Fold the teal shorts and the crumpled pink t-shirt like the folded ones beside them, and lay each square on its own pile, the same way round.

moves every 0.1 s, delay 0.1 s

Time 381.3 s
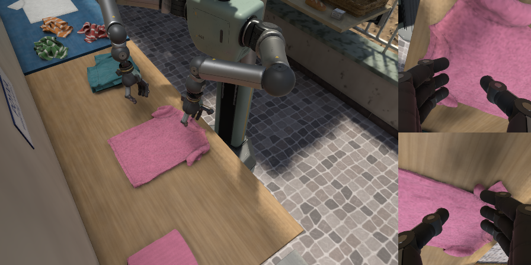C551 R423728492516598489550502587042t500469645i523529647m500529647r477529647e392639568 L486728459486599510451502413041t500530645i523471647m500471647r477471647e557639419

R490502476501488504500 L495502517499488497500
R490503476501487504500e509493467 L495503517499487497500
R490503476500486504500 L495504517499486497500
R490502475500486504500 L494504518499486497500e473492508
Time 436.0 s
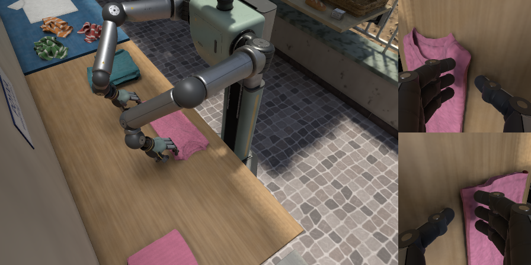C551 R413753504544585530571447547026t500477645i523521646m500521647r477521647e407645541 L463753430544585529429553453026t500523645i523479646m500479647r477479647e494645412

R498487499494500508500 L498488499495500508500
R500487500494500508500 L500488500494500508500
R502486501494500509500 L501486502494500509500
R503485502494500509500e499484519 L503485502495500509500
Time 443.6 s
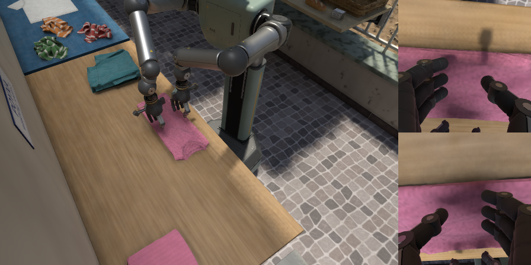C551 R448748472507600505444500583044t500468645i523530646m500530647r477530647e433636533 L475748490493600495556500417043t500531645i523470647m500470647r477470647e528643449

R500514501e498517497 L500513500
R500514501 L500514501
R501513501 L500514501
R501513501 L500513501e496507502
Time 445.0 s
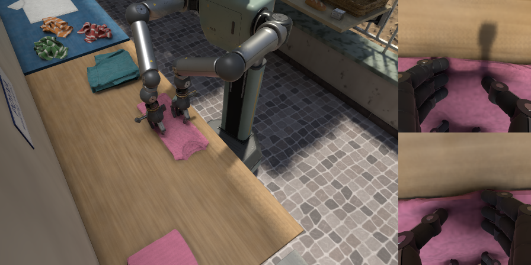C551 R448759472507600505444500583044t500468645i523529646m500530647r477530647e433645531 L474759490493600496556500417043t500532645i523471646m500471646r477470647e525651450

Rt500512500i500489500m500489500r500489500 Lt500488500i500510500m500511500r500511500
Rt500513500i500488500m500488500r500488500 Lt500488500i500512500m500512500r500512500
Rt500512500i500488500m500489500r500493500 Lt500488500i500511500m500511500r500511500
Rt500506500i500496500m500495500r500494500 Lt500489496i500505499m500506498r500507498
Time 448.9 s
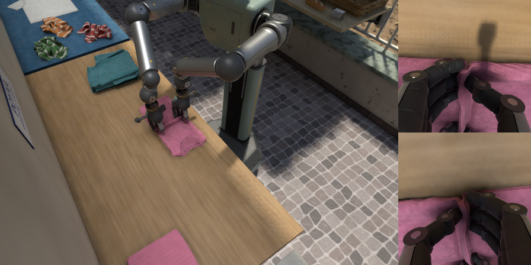C551 R448759472507600504444500583005t500489644i523511646m500512646r477511646e433645531 L474759489493600495556500417003t500508643i523490645m500487646r477489647e525651450

hold
Rt500514493
hold
Rm500484493
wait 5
R501499501 L501499501
R501495501 L501495501
R501491501 L501491501
R501487502 L501488501
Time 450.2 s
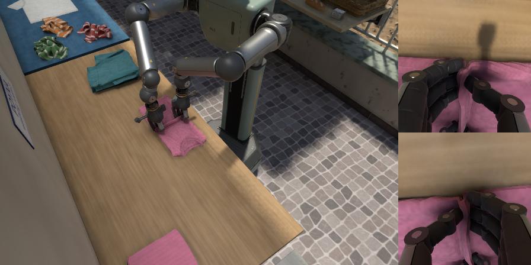C551 R448758471507600505444500583004t500490644i523511646m500512646r477512646e433645532 L474758489493600495556500417003t500508643i523488646m500487646r477488647e525650450

R501486502 L501486501
R501485501 L501485501
R501484500 L501484501
R500483500 L501484501
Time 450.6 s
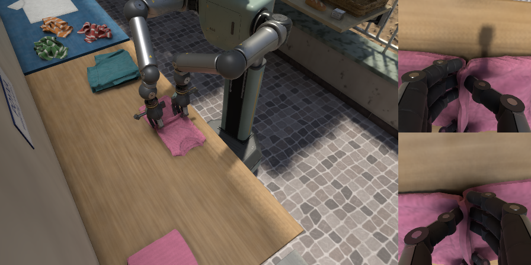C551 R448753472507600505444500583004t500490644i523512647m500512646r477512646e432641533 L474753490493600495556500417003t500508643i523488647m500487646r477488647e526647449

R500482501 L500483501
R501481501 L501482501
R501481501 L501481501e503487501
R501480501 L501480501e504485501
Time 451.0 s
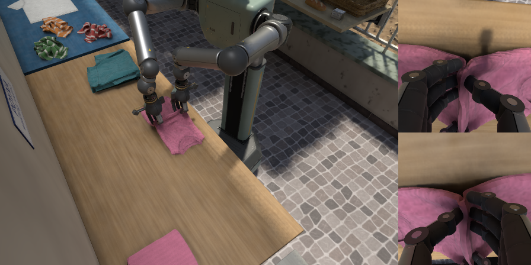C551 R448745472507600505444500583004t500490644i523512647m500512646r477512646e432636534 L474745490493600495556500417003t500508643i523488647m500487646r477488647e528642449

R500479501 L501479501
R500478500 L500478500
R501479501 L500479500
R501478501 L501479501
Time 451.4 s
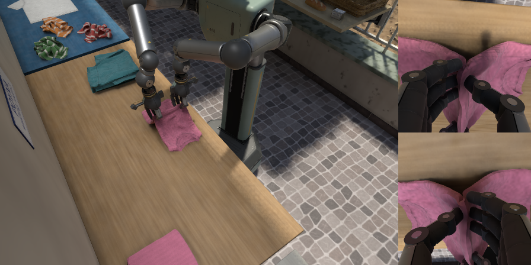C551 R448736472507600505444500583004t500490644i523512647m500512646r477512646e432631536 L474736490493600495556500417003t500508643i523488647m500487646r477488647e530636449

R501478501 L501478501e504480504
R501478500 L501478501e504473507
R501478501 L500478501e505478506
R500478501 L501479501e505486503
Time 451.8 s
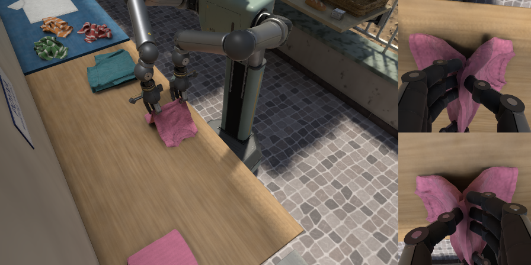C551 R448727471507600505444500583004t500490644i523512647m500512646r477512646e433626538 L474727490493600495556500417003t500508643i523488647m500487646r477488647e532627451

R500480501 L501480500
R500480500 L500480500
R500481501 L500480500
R501480501 L500480501
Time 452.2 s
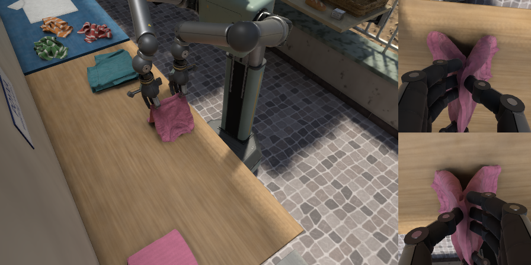C551 R447718472507600505444500583004t500490644i523512647m500512646r477512646e434621540 L474718489493600495556500417003t500508643i523488647m500487646r477488647e534621452

R501481501 L501482501e505484506
R500483500 L501483500e506479510
R500484501 L501484501e505483508
R501485501 L500486501
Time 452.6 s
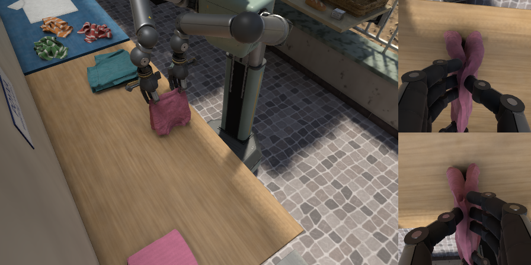C551 R447710471507600505444500583004t500490644i523512647m500512646r477512646e435616541 L474710489493600495556500417003t500508643i523488647m500487646r477488647e537614455

R501486501 L500487500
R501488501 L501488500
R500489500 L500489500
R501491501 L500490501
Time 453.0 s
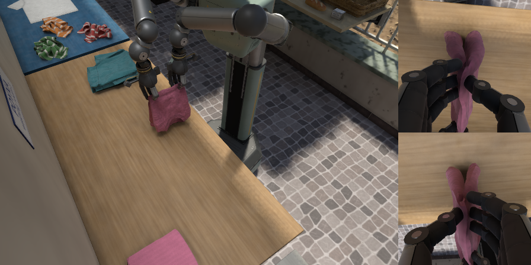C551 R447705471507600505444500583004t500490644i523512647m500512646r477512646e437613542 L474705489493600496556500417003t500508643i523488647m500487646r477488647e539610456

R501495501 L501494501
hold
R500499501
hold
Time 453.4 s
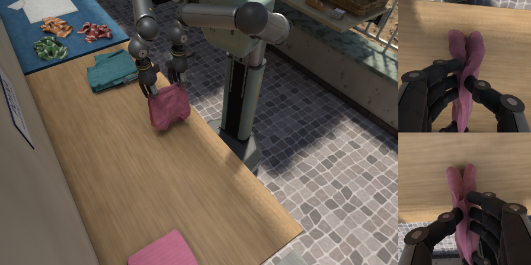C551 R447702471507600505444500583004t500490644i523512647m500512646r477512646e437612542 L474702489493600496556500417003t500508643i523488647m500487646r477488647e540609456

hold
hold
hold
L501500502
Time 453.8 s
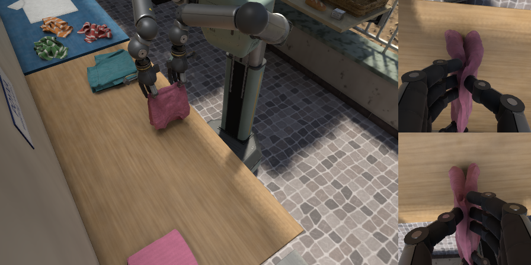C551 R447702471507600505444500583004t500490644i523512647m500512646r477512646e437612543 L474702489493600496556500417003t500508643i523488647m500487646r477488647e540609456

hold
L501499501
hold
hold
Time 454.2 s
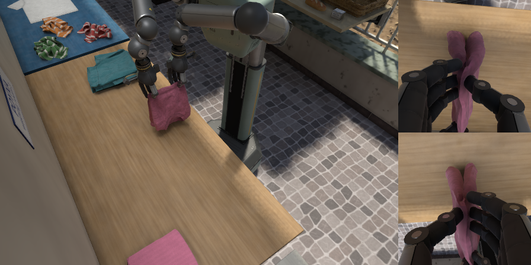C551 R447702471507600505444500583004t500490644i523512647m500512646r477512646e437612543 L474703489493600496556500417003t500508643i523488647m500487646r477488647e539609456

hold
hold
hold
hold
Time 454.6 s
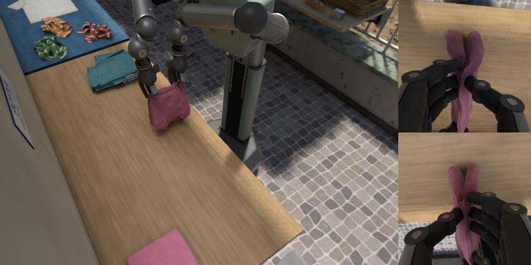C551 R447702471507600505444500583004t500490644i523512647m500512646r477512646e437612543 L474702489493600496556500417003t500508643i523488647m500487646r477488647e539609456

hold
hold
R500497502500502500500 L502497499499502500500
R499495502499505499500 L502495497499505500500
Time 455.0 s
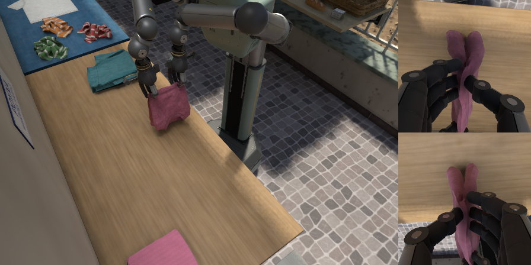C551 R447702471507600505444500583004t500490644i523512647m500512646r477512646e437612543 L474702489493600496556500417003t500508643i523488647m500487646r477488647e539609456

R498494503499507499500 L502494496499507500500
R497494504499508499500 L502494496499508499500
R497493503499509500500 L502493495499509499500
R497492503498510500500 L502492493499510499500
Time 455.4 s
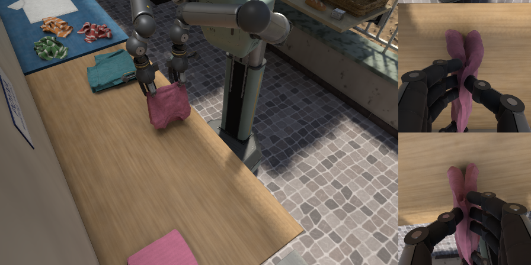C551 R446700472509600503452502588004t500490644i523512647m500512646r477512646e435612545 L474700487493600495547499412003t500508643i523488647m500487646r477488647e541608456

R498491504498511499500 L502492492498511500500
R498491505498512499500 L502492492498511500500
R497492505498513500500 L501492492498512499500
R497492504498513500500 L501492491498513499500e505492504
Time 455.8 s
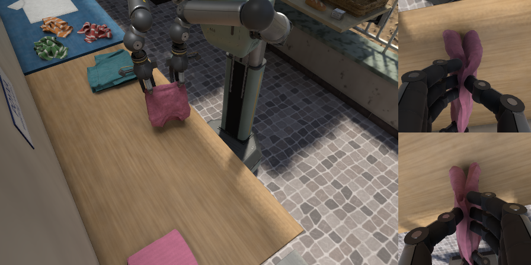C551 R444697473509600498470505595004t500490644i523512647m500512646r477512646e431612550 L475697483493600493531496405003t500508643i523488647m500487646r477488647e544605457

R497492504498513499500 L501492489497514499500
R498492505498514499500 L500492488497514500500
R499493505497515500500 L500493488497514500500
R499494504497515500500 L500494488497515500500
